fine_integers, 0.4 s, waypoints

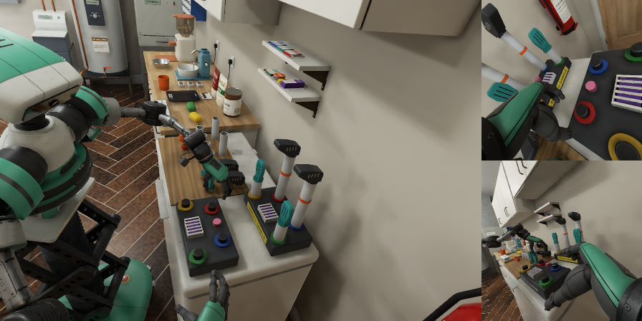R 516 -285 178, -35 82 -45, 71 54 45, 96, tips 15 -12 123, 21 106 124, 4 106 125, -13 107 122, -28 104 102. L 529 124 135, 1 0 -100, -93 37 -1, 62, tips 15 -8 124, 24 -86 125, 7 -85 126, -10 -40 64, -21 -39 58. Base. Camera 551 -627 857, 6 80 -60, 99 2 12
51588,-28547,17847,-6977,-20894,-10203,9600,1496,-1208,12305,2110,10565,12424,397,10633,12532,-1253,10669,12162,-2812,10437,10222,52853,12422,13490,-17527,25972,-8,6206,1484,-836,12422,2407,-8553,12529,664,-8532,12559,-969,-4021,6424,-2114,-3942,5782,0,0,0

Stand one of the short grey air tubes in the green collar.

51575,-28564,17846,-6975,-20900,-10196,9600,1492,-1201,12307,2112,10562,12425,393,10631,12533,-1256,10666,12164,-2813,10435,10223,50406,27202,15385,-16780,26543,74,6286,1492,-786,12420,2404,-8590,12528,660,-8565,12562,-971,-4027,6571,-2094,-3942,5937,7,-8,-3
